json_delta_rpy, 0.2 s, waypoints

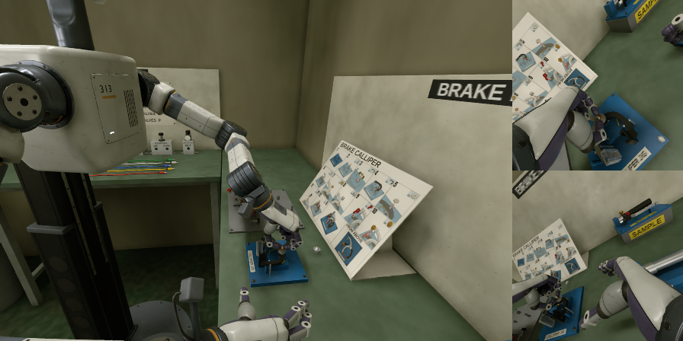R 538 -264 84, 18 91 -36, 98 -20 0, 96, tips 15 -12 123, 21 106 124, 4 106 125, -13 107 122, -28 104 102. L 565 -79 47, 2 1 -100, -100 6 -1, 3, tips 18 -33 107, 18 -57 108, 7 -45 65, -10 -42 57, -22 -42 52. Base. Camera 520 -575 474, -6 93 -37, 100 8 2

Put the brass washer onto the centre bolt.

{"right": {"position": {"x": 0.1, "y": 0.0, "z": 0.0}, "index": {"index_x": 0.0, "index_y": -0.1, "index_z": 0.0}, "ring": {"ring_x": 0.0, "ring_y": -0.1, "ring_z": 0.0}}, "left": {"position": {"x": 0.1, "y": 0.0, "z": -0.2}, "grip": 0.09, "thumb": {"thumb_x": 0.0, "thumb_y": 5.0, "thumb_z": 0.0}, "index": {"index_x": 0.0, "index_y": -4.0, "index_z": 0.0}, "middle": {"middle_x": 0.0, "middle_y": -0.1, "middle_z": 0.0}, "ring": {"ring_x": -0.3, "ring_y": 0.6, "ring_z": -0.1}, "little": {"little_x": 0.4, "little_y": 0.0, "little_z": -0.1}}}
